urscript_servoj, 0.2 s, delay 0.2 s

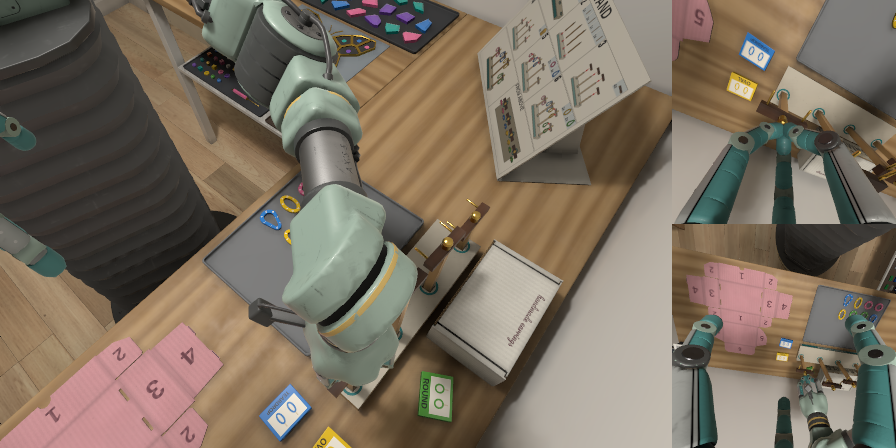R joints 106 10 -84 92 -116 122 132, 453 22 436, 0 0 -100, 0 100 0, 142, tips 0 -82 147, 71 41 147, -71 41 147. L joints 69 21 -54 51 97 -120 50, 647 246 192, 0 0 -100, -98 22 0, 0, tips 0 6 147, 6 -5 148, -7 -5 147. Torso joints 496. Base. Camera 742 191 690, -46 23 -86, 50 87 -3
servoj([1.8531, 0.1675, -1.4587, 1.6037, -2.0201, 2.1262, 2.3108]) # right
rq_move(0) # right
set_thumb([0.000, -0.082, 0.147]) # right
set_index([0.071, 0.041, 0.147]) # right
set_middle([-0.071, 0.041, 0.147]) # right
servoj([1.1987, 0.3633, -0.9356, 0.8954, 1.7002, -2.1011, 0.8751]) # left
rq_move(255) # left
set_thumb([0.000, 0.006, 0.147]) # left
set_index([0.006, -0.005, 0.148]) # left
set_middle([-0.007, -0.005, 0.147]) # left
set_torso([0.496])
set_base([0.000, 0.000, 0.0000])

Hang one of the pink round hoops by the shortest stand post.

servoj([1.8533, 0.1669, -1.4582, 1.6049, -2.0203, 2.1265, 2.3124]) # right
servoj([1.1860, 0.4797, -0.9606, 1.1633, 1.9304, -2.2626, 1.1005]) # left
rq_move(188) # left
set_thumb([0.000, 0.027, 0.147]) # left
set_index([0.023, -0.014, 0.147]) # left
set_middle([-0.023, -0.014, 0.147]) # left
